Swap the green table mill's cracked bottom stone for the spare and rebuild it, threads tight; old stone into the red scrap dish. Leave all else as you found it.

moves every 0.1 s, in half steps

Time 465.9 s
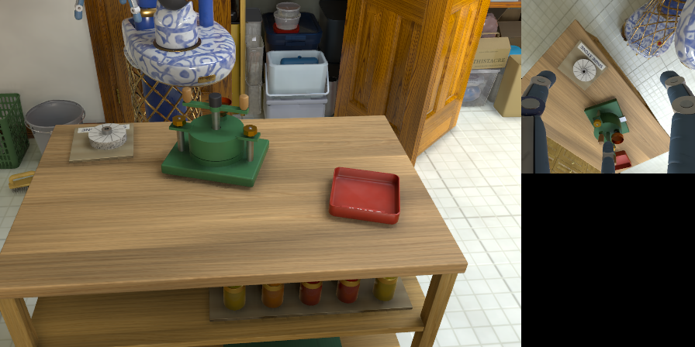C536 R417615566501600500590499543142t500418647i571541647m429541647e431553647

hold
B502502498
B506509494
B513518487
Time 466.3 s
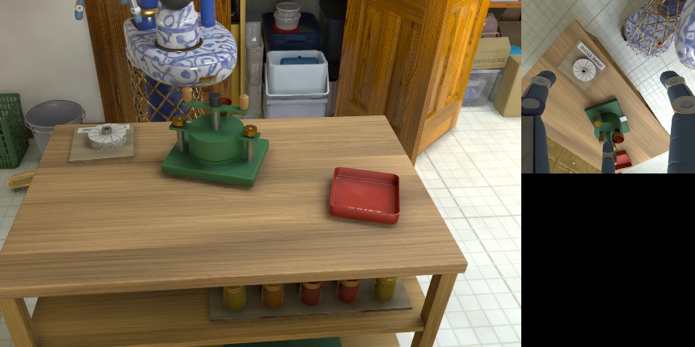C536 R418615566501600500591499542142t500418647i571541647m429541647e432553647

B519527481
B525534475
B530540470
B535546465
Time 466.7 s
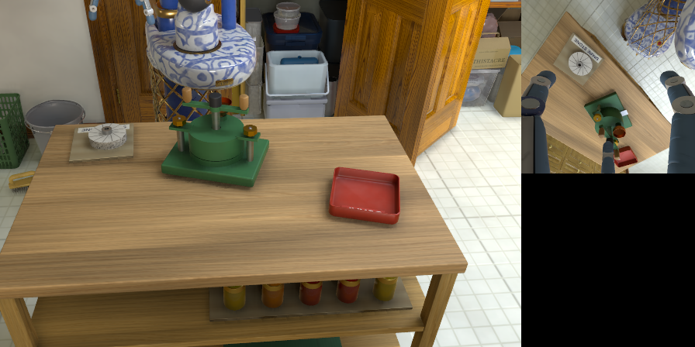C536 R428615564501600500594499535142t500418647i571541647m429541647e447553644

B538550462
B540553460
B542554459
B541554459
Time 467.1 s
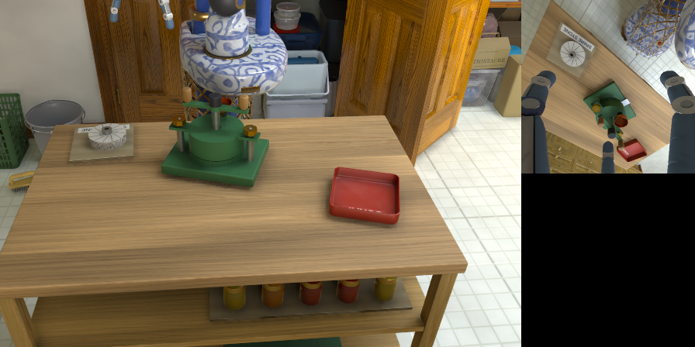C536 R442615558501600500597499523142t500418647i571541647m429541647e469553636

B540552461
B537549463
B534546466
B530540470
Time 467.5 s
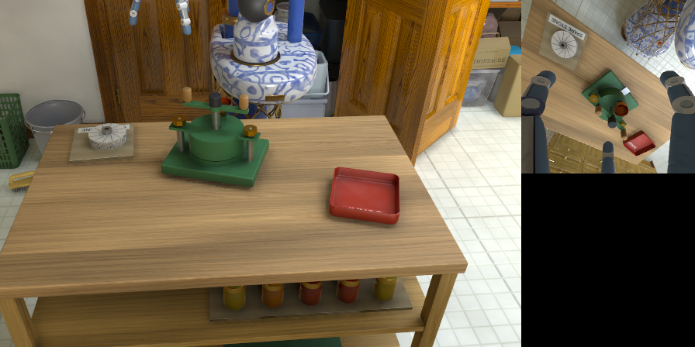C536 R454615552501600500599499513142t500418647i571541647m429541647e490553626

B524533476
B518525481
B512517488
B506508495
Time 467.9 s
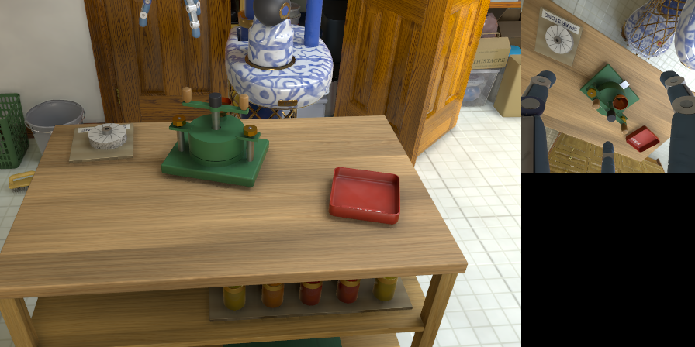C536 R459615549501600500600499508142t500418647i571541647m429541647e500553620

hold
hold
hold
hold
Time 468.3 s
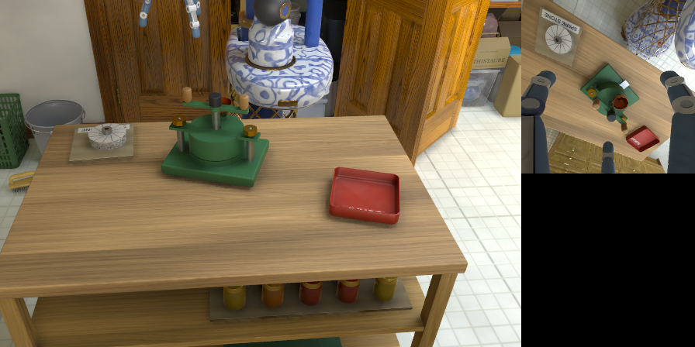C536 R459615549501600500600499508142t500418647i571541647m429541647e501553620

hold
hold
R506504492500514500500t500504500i496498500m504498500
R512510484500534500500t500510500i492495500m508495500
R515514481500560500500t500512500i490494500m510494500
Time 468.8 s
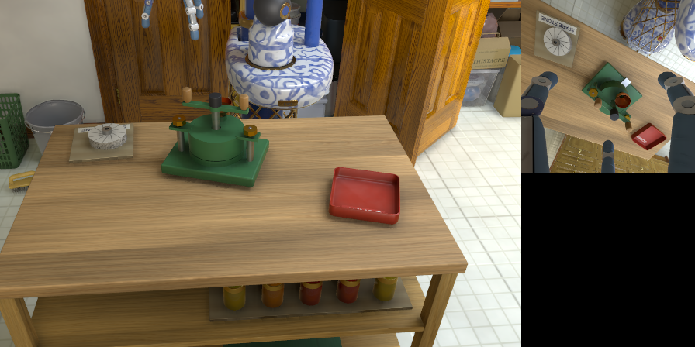C536 R460616548501600500600499496138t500423647i567538647m433538647e501553619

R516514480500584500500t500510500i491495500m509495500
R516514480500602500500t500507500i491495500m509495500
R517514477500610500500t500506500i491495500m509495500
R517516477500612500500t500505500i491495500m509495500
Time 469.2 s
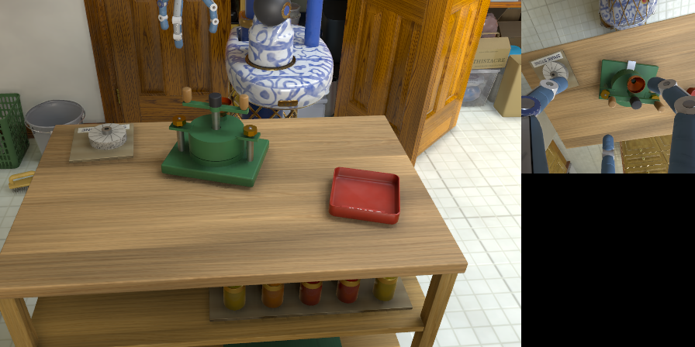C536 R464619543501600500573500432112t500434647i555532647m445532647e501554616

R517516477500612500500t500506500i491495500m509495500
R518516478500612500500t500507500i491495500m509495500
R518516478497612500500t500508500i491494500m509495500
R517516477497612500500t500508500i490494500m510494500
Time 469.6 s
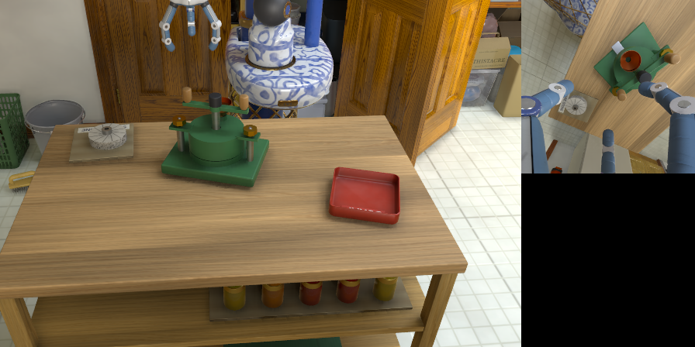C536 R468623538501600500500500400091t500443647i545526647m455526647e502555613

R517516477500612500500t500508500i490494500m510494500
R517516477501614499500t500508500i490494500m510494500
R518516478500614500500t500508500i489494500m511494500
R516516480500612500500t500510500i490494500m510494500
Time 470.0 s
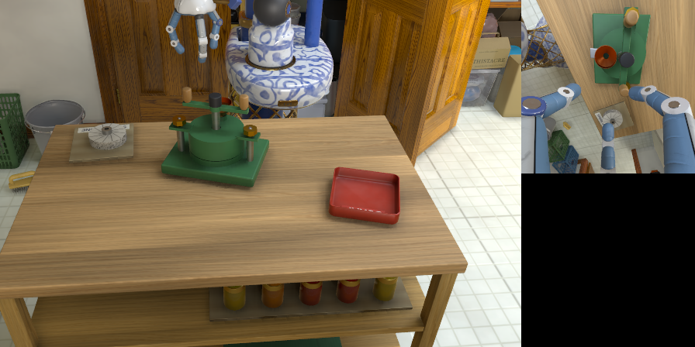C536 R471626534501600500425501433066t500452647i533519647m467519647e503556609

R516516480500612500500t500512499i495497499m505497499
R515516478500612500500t500512499i496498499m504498499
R516518480499612501500t500503499
R518518478499612501500t500511497i483490494m518490494
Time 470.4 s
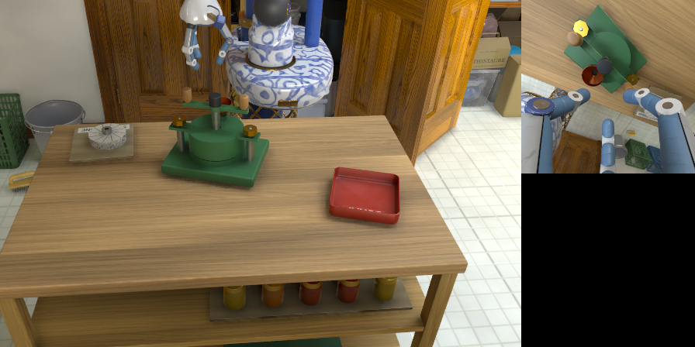C536 R475630529501600500400501510048t500465646i527515646m473515646e505557605

R516518480500614500500t500501500i499499500m501499500
R515518478500612500500t500503501i502501501m498501501
R515518478500612500500t500500501i503502501m497502501
R516518480500608500500t500502501i504502501m496502501
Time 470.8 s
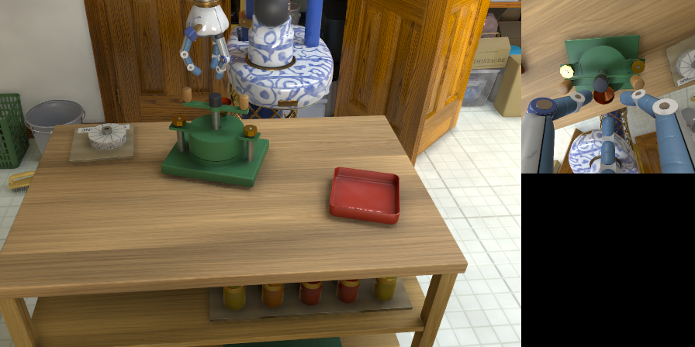C536 R478634525501600501440500580041t500468646i523513646m477513646e508559600

R515520481499596501500
R513522485499570501500
R510522488500542500500t500501500
R505514493500520500500
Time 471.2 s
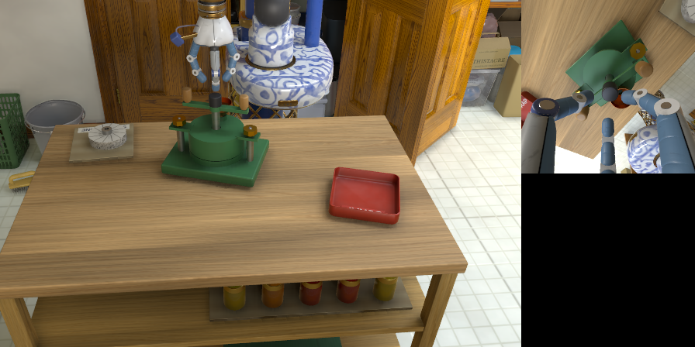C536 R481639521500600500490500599042t500470647i525514646m475514646e510561596

hold
hold
R500498500
R500500500500498500500
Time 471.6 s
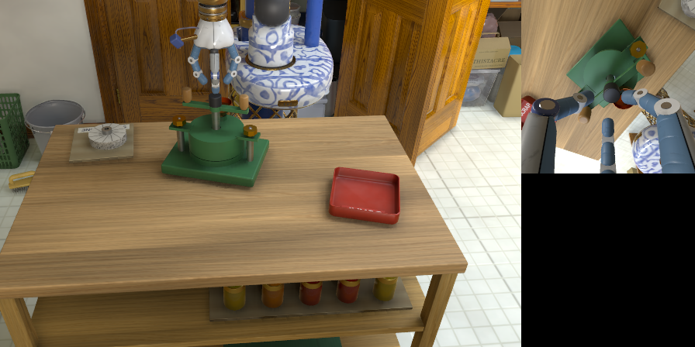C536 R482639521500600500492500600042t500470647i525514646m475514646e511561596

R500502503500486500500
R500506506500472500500
R500516508500460500500
R498526510499456499500
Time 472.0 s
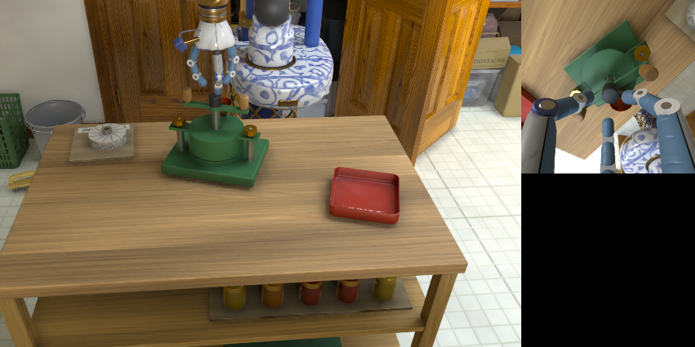C536 R482641522500600500474500597042t500470647i525514646m475514646e510561597

R498534507499470499500
R500540503500488500500
R500532500500496500500
R500518500500498500500t500503500i498499500m502499500
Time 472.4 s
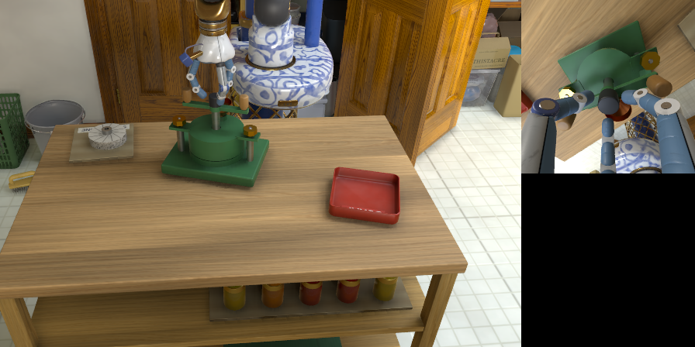C536 R481649523501600500461500592042t500470647i525514646m475514646e509561596

R500508500500500500500t500508500i493497500m507496500
R500502500500502500500t500512500i490495500m510495500
Rt500503499i497498499m503498499
R501498501500502500500t500512494i484491492m515491492
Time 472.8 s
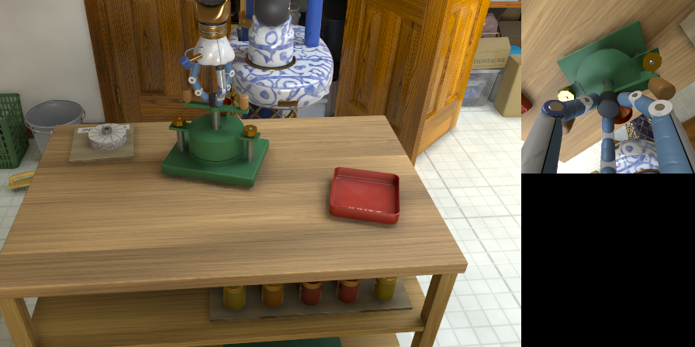C536 R481650523501600500461500592027t500479647i520512647m482511646e509562596

R501500501500504500500t500521488i474485483m524486484
Rt500522489i473485483m524486485
Rt500523487i471484480m526485482
Rt500525486i468482477m529483479
Rt500528483i465481473m532482475
hold
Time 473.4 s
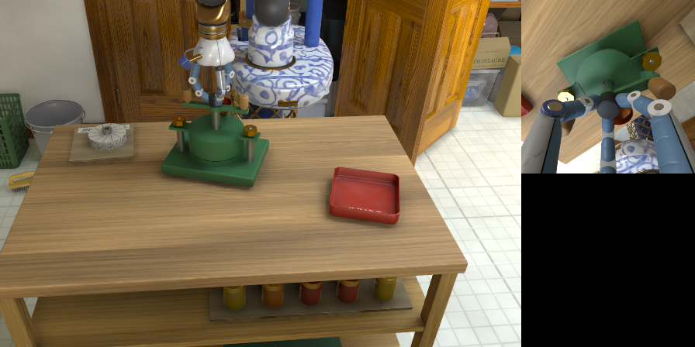C536 R481650523501600500463500593022t500481645i518509645m485509644e509562596

R501496501500494500500
R501496501500466500500e488498505
R501496501500434500500
R501496501500406500500
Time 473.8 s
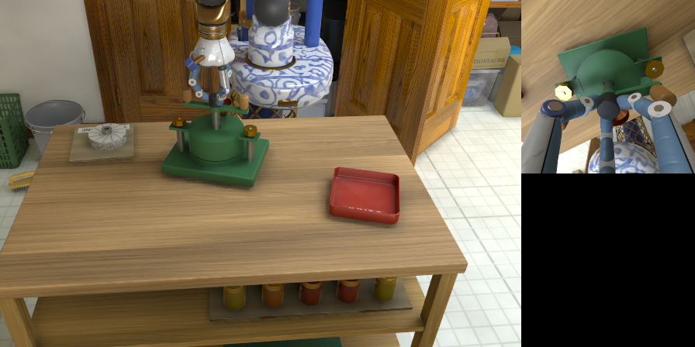C536 R481650523501600500442501581022t500481645i515513645m483506644e508561596

R501496501500390500500i469477474m534485474
R501496501500382500500t500526484i472473474m535489475
R500494503500380500500i476469475m537494475
R500494503500380500500i480466475m537498476
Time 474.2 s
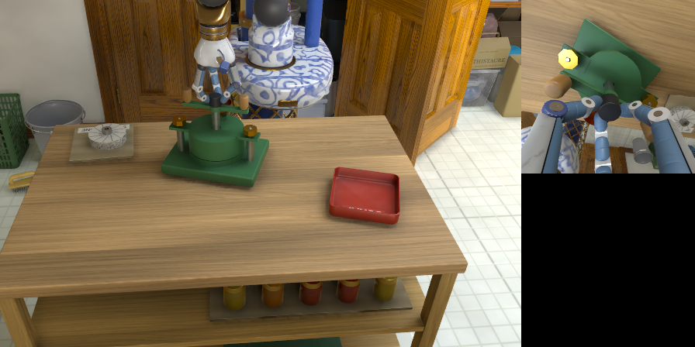C536 R482651523501600500401501512021t500483644i507519643m482498643e505561597

R500492503500380500500i481464475m538499476
R499494501500380500500t499523486i483464477m536501479
R501494499500380500500i480464475m536499477
R503494497500380500500t499525485i477464473m537498476
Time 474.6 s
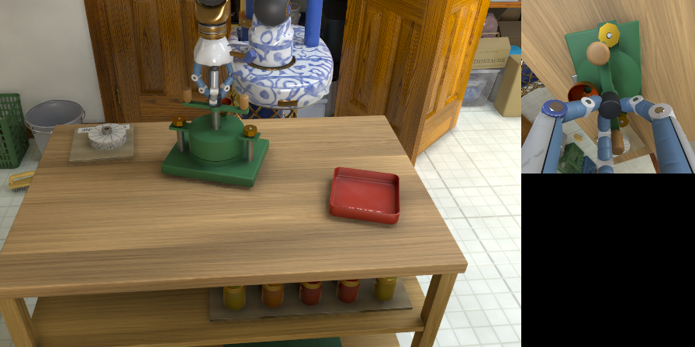C536 R481650523501600500427500431020t500483644i515515645m484503644e501561598

R504494496500380500500t499525484e478502506
R506494497500382500500t499525485i473466472
R509496498500382500500
R510496499501382501500
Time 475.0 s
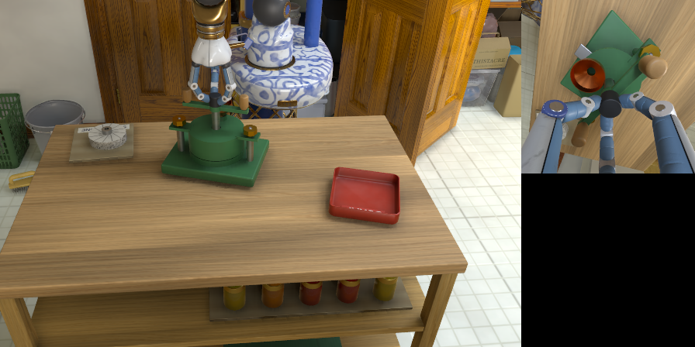C536 R480650523501600499506499400020t500483644i518513645m486505644e497561600

R511496501501382501500t499525485m534496476
R511496503503380500500
R510496505503380500500
R511496506501382501500
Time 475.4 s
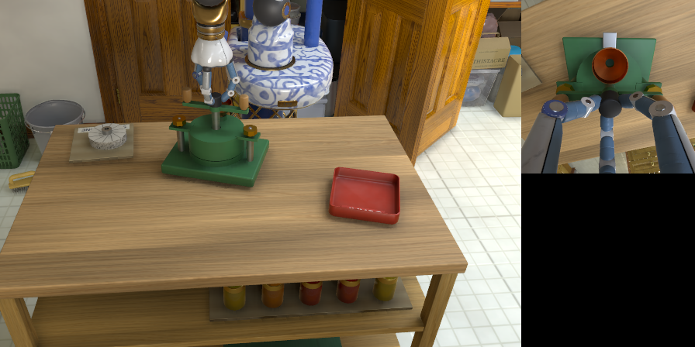C536 R480650522501600500580499440020t500483644i518512645m487506644e493562600

R510496508500382500500t499525485i471467471m534497477e477502510
R508496509500380500500
R505496509500380500500t499520489i473475478m527495482
R504496510501382501500t500507497i490491495m509498496
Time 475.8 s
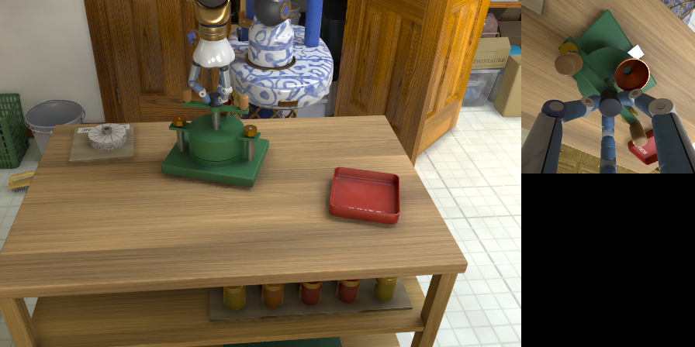C536 R482650521501600500597499524020t500482645i521509645m488507643e488564600

R501496513501386501500t500499500i497502500m498499500
R498498510500404500500t500499500i498503500m498501500
R498498507500428500500t500499500i501501500m499502500
R498500504500460500500t500499499i502501500m500503499
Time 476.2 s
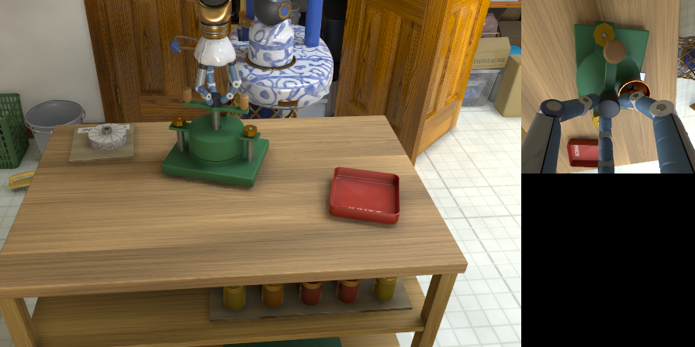C536 R482649523500600500559500581026t500479646i519513646m482505645e485565602

Rt500496500i505502500m497505500
Rt500494500m495508500
Rt500494501i503501501m493509502
R500498500500506500500m495505502
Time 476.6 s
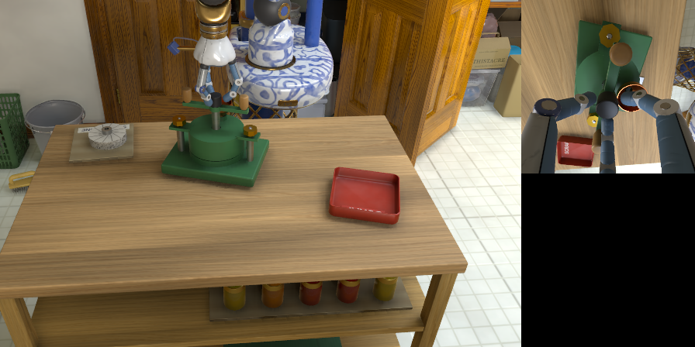C536 R481650523501600500553500585038t500473646i524514646m478513645e484565602

R500498500500534500500
R500500500500568500500
R500500500500594500500
R500498500500610500500
